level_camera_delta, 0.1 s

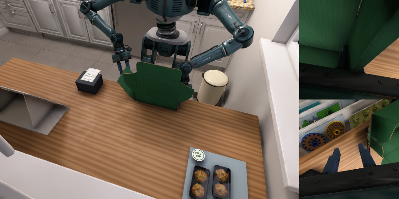R -132 753 885, 23 82 -53, 87 -41 -26, 45. L 184 797 678, -12 90 -43, 96 0 -28, 9. Base. Camera 1621, 2 75 66, 100 -3 0

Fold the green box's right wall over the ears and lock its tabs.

R525474491503498499501 L500505502498502500491 B500500500
